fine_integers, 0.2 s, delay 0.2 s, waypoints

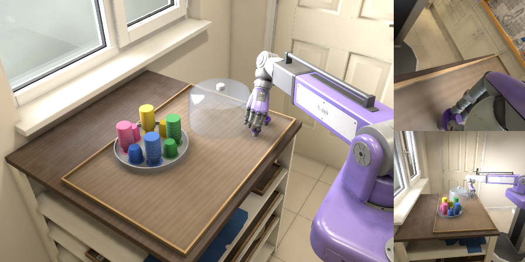R 495 -238 51, 14 6 -99, -41 91 0, 8, tips 16 36 121, 21 60 122, 4 59 123, -13 55 120, -28 56 107. Base. Camera 37 760 856, 47 -64 -61, -82 -57 -3
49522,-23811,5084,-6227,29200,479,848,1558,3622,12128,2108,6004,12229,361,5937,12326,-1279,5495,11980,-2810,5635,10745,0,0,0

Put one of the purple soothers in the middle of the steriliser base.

49524,-23815,6038,-6271,29157,462,0,1558,4622,11828,2108,5204,12029,462,5337,12126,-1279,5295,11980,-2799,5584,10755,5,-87,0
